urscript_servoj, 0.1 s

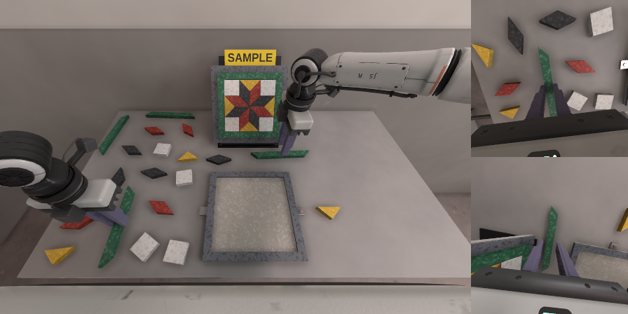R joints 96 29 -108 82 -83 75 -41, 527 -157 49, 0 0 -100, -100 -5 0, 34. L joints -44 113 23 138 84 -62 64, 292 298 39, 0 0 -100, 3 -100 0, 21. Torso joints 334. Base. Head 0 53. Camera 145 0 495, 61 0 -79, 0 -100 0
servoj([1.6737, 0.5022, -1.8913, 1.4354, -1.4408, 1.3125, -0.7217]) # right
rq_move(187) # right
servoj([-0.7595, 1.9738, 0.3962, 2.4095, 1.4668, -1.0887, 1.1228]) # left
rq_move(214) # left
set_torso([0.334])
set_base([0.000, 0.000, 0.0000])
set_head([-0.0010, 0.9183])

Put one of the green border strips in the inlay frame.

servoj([-0.6327, 1.9420, 0.4075, 2.4289, 1.5759, -1.1809, 1.0775]) # left
rq_move(255) # left
set_head([-0.0024, 0.9164])
